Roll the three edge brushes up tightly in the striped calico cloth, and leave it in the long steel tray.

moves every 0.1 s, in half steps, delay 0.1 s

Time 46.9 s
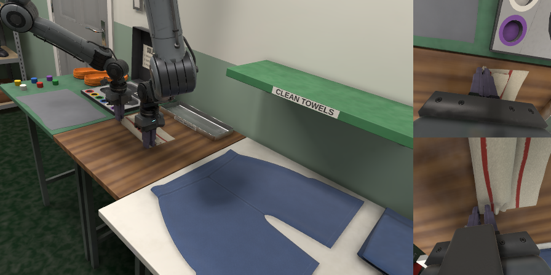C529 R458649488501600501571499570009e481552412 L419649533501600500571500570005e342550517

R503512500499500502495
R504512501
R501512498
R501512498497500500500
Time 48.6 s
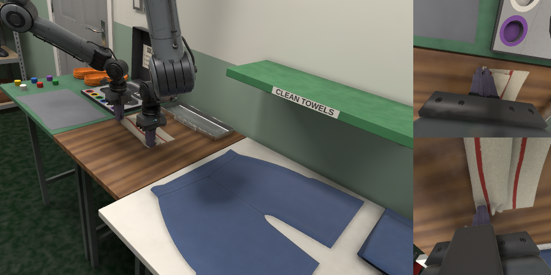C529 R459649488500600500571500571000e481552413 L418649533501600500571500570005e342550517

R501476498501500498538
R497470503505500494500
R490476505509500489500
R492494503508500491500
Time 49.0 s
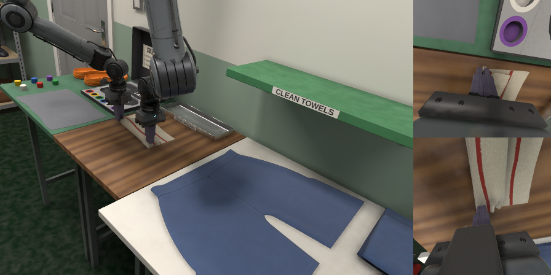C529 R458644489503600503571496571000e482552411 L418649533501600500571500570005e342550517

R496512499504500495500
R500522500
R500526500
R499522502
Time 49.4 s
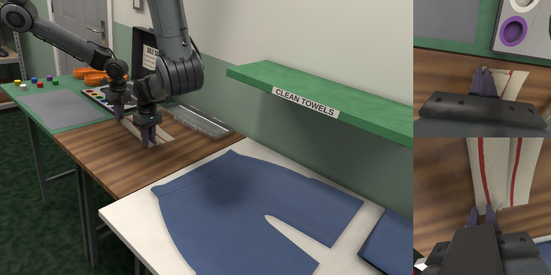C529 R458647489506600506571491570026e485551412 L418649533501600500571500570005e342550517

R500516500
R501508498
hold
hold
R504504501500500500491
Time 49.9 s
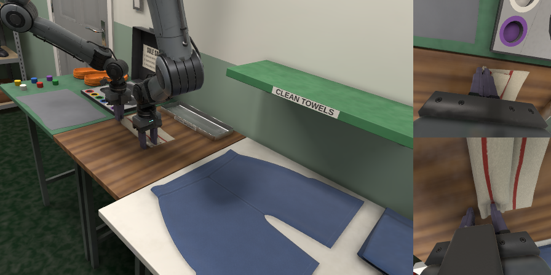C529 R457649489506600506570491570038e485551414 L418649533501600500571500570005e342550517

R506504505500500500482
R508504506
R509504508500500500474
R509504505
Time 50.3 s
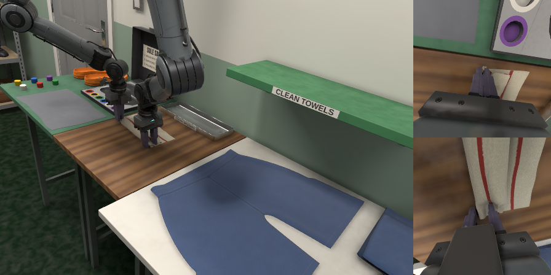C529 R459649491507600507570491570022e485551414 L418649533501600500571500570005e342550517

R504504501499500502493
R506504502
R504506501497500500495
R506504500497500500495
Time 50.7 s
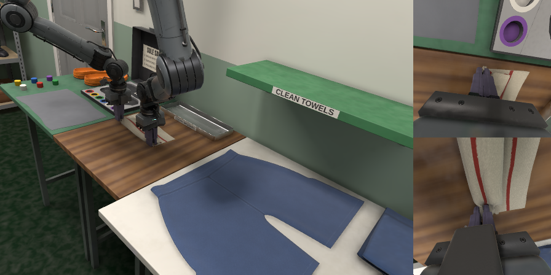C529 R460649492506600506570491571008e485551415 L418649533501600500571500570005e342550517

R506504500497500503500
hold
hold
hold
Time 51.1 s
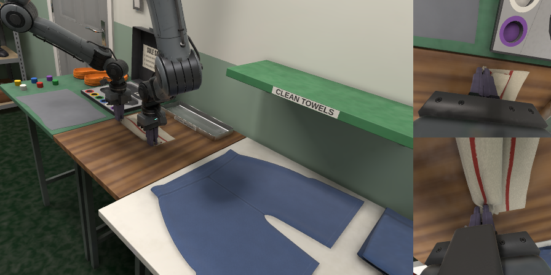C529 R460649492504600505570493571008e484551415 L418649533501600500571500570005e342550517

R503500500495500503500
R503494500492500506500
R503494500493502505500
hold
